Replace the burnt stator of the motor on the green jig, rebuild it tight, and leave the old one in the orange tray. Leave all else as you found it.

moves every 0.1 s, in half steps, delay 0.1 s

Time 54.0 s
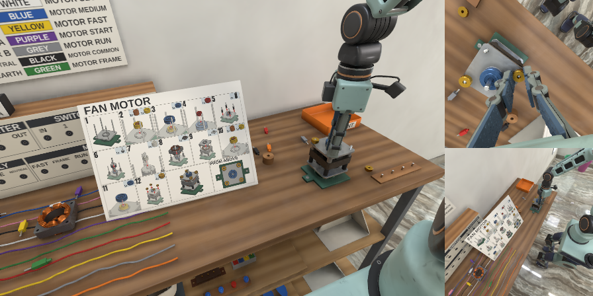C536 R566589368500600500482500402018e581459306

R502502499500380500500
R502502499500384500500e548520499
R502502499500384500500
R501502497500396500514
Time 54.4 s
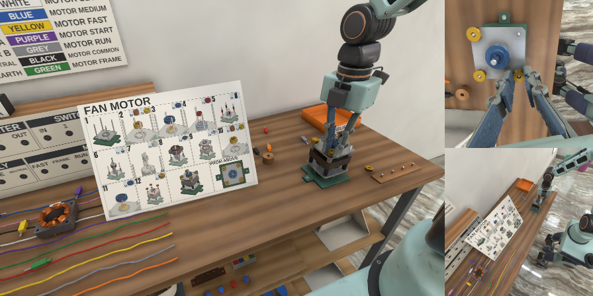C536 R566589368500600500574500433018e593464306

R501502497500438500508
R499502498500478500500
R498500501
R498498501500508500500
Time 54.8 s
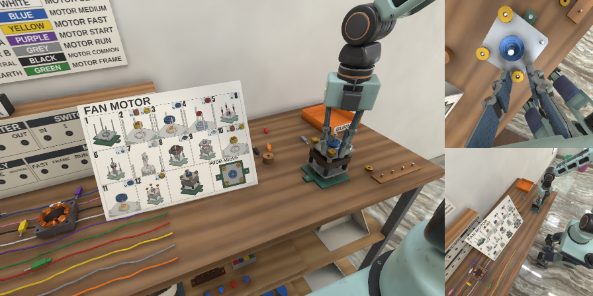C536 R566590368500600500594500467026e596465306

R500490500500552500500
R500482500500596500500
R498482501500616500500
R500486500500620500500e456478491
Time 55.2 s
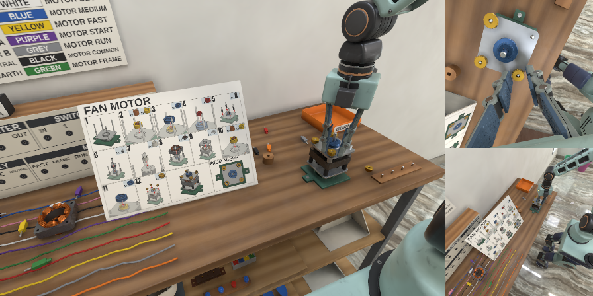C536 R566587368500600500568500427026e588461304

R500492500500618500500
R500498500500616500500
R500500500500620500500
R500500500500620500500
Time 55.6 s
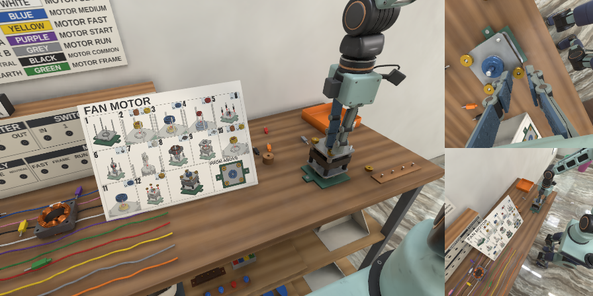C536 R566586368500600500497500400026e581458303

R500498500500620500500
R500498500500618500500
R500500500500618500500
R500500500500618500500e484496501
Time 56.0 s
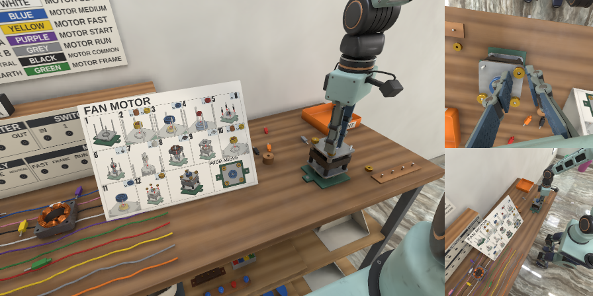C536 R566585368500600500419500441026e574456304

R500500500500620500500
R500500500500620500500
R500500500500616500500
R500500500500618500500
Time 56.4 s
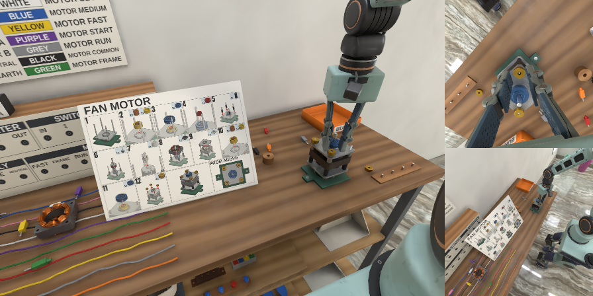C536 R566585368500600500404500527026e569456304

R500500500500618500500
R500500500500620500500
R500500500500620500500
R500500500500618500500e490500499
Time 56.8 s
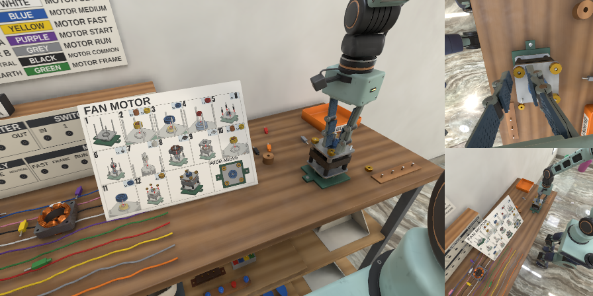C536 R566585368500600500461500592026e565455304

R500500500500618500500
R500500500500618500500
R500500500500618500500
R500500500500618500500
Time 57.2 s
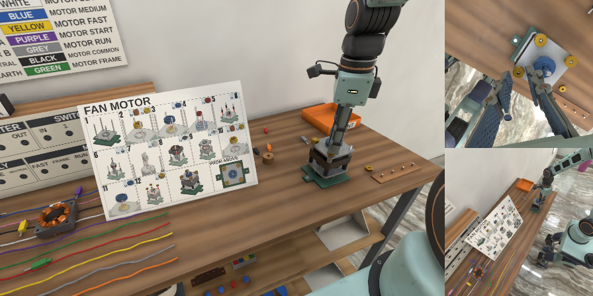C536 R566585368500600500558500582026e561455304

R500500500500614500500
R500502500500606500500
R500514500500564500500
R500526500499524498483
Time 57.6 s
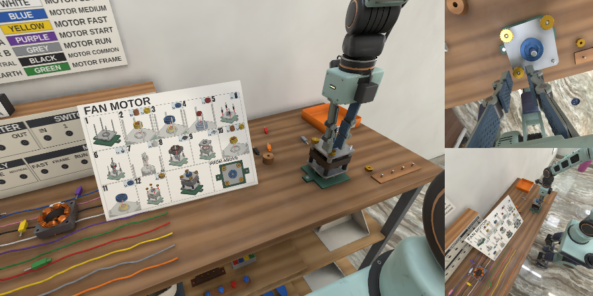C536 R566586368500600500597500523026e559455305

R500520500
hold
hold
hold
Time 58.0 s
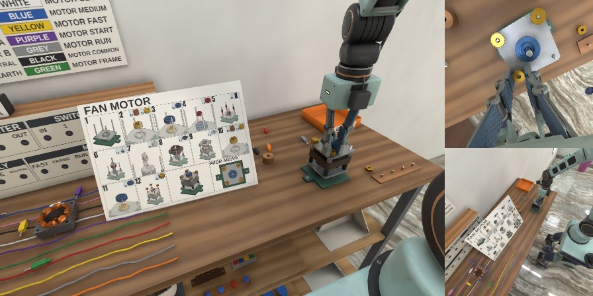C536 R566589368500600500599500512019e558456307

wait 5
R502500499
hold
hold
R502500499500450500500e515500497
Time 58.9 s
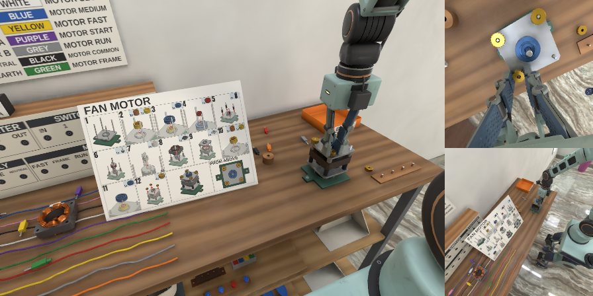C536 R566589368500600500599500512018e558456307

R502500499500400500500
R502500499500382500500
R502500499500380500500
R502500499500378500500
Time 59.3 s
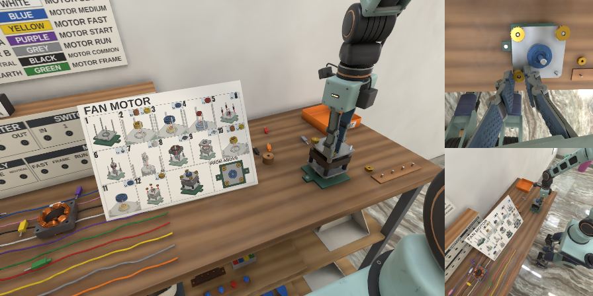C536 R566589368500600500576500565018e562456307

R502500499500380500500
R502500499500382500500e525500498
R502500499500380500500
R502500499500382500500
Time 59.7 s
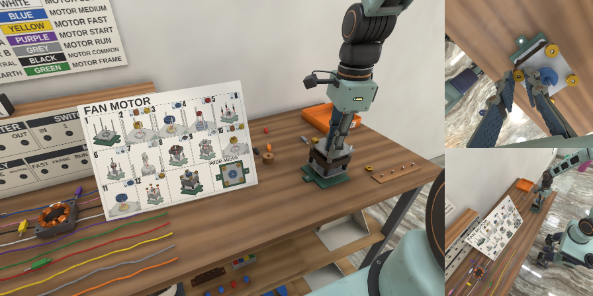C536 R566589368500600500495500600018e566456307

R502500499500380500500
R502500499500380500500
R502500499500382500500e525504498
R503500498500382500500
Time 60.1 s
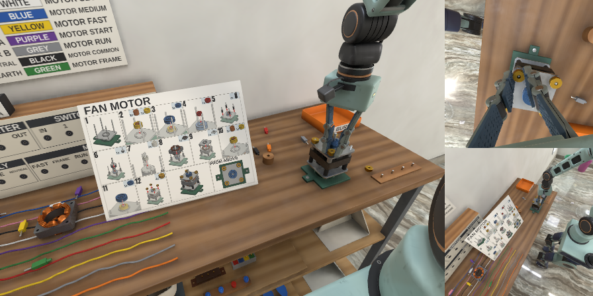C536 R566589368500600500419500559018e570457306

R503500498500380500500
R502500499500380500500e531506499
R502500499500380500500
R502500499500382500500
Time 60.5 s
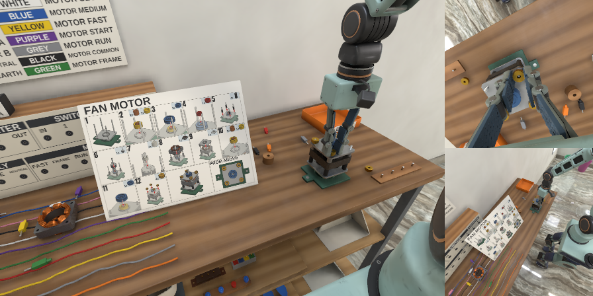C536 R566589368500600500404500473018e576458306

R503500498500380500500
R503500498500382500500e540512499
R503502498499382498500
R503502498499380498500
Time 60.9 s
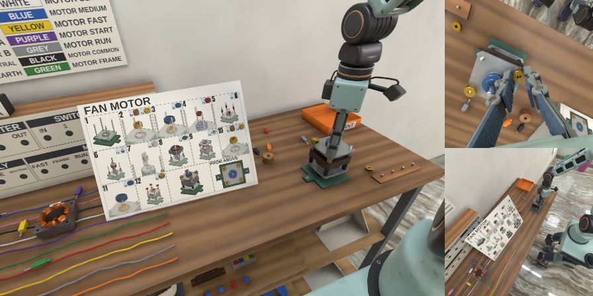C536 R566589368500600500460500408018e583460306

R503502498500380500500e549520498
R503502498500382500500
R503502498500384500500
R503502498500386500500e556532501
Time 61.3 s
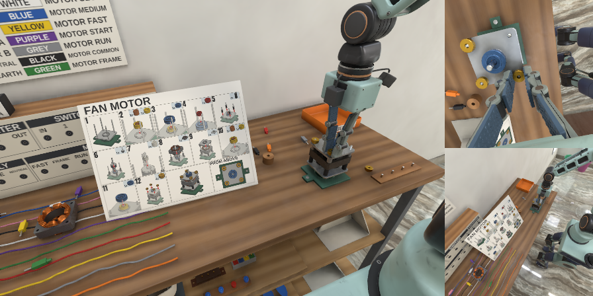C536 R566589368500600500548500412018e593464306

R503502498500394500515
R503502498500434500507
hold
R497500499498496501500
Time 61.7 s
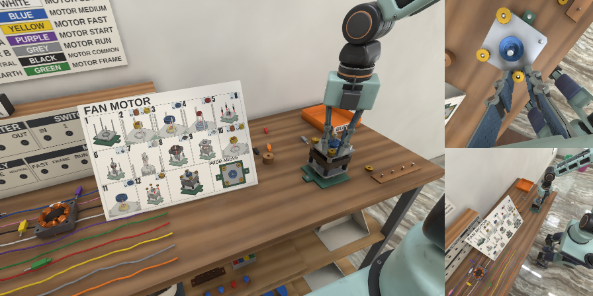C536 R566589368500600500594500465025e603469306

R497498499498508501500
R498492501500550500500
R500484500500594500500
R500482500500616500500
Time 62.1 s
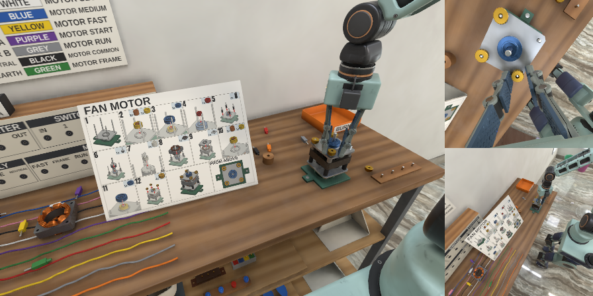C536 R566588368500600500588500452025e601468305

R500486500500620500500e444468492
R500492500500620500500e449476496
R500498500500618500500e453482498
R500500500500618500500
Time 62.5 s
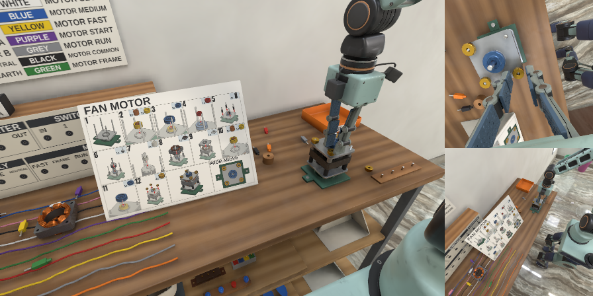C536 R566586368500600500518500402025e589461303

R500500500500618500500
R500498500500620500500
R500498500500620500500
R500500500500620500500e475494502
